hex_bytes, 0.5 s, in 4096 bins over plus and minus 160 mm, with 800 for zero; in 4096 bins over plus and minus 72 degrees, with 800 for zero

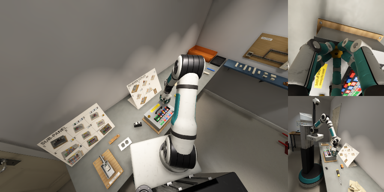R 211 803 590, 0 100 1, 9 1 -100, 19, tips 0 -17 147, 17 -5 147, 11 15 147, -8 15 146, -16 -5 146. Base. Camera 921, 0 77 64, 100 0 0

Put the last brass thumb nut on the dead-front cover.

8048008037FE7F7794DB17E66F088E9737A88E48F29338EF72F91A8CD6DF7A78B4800800800
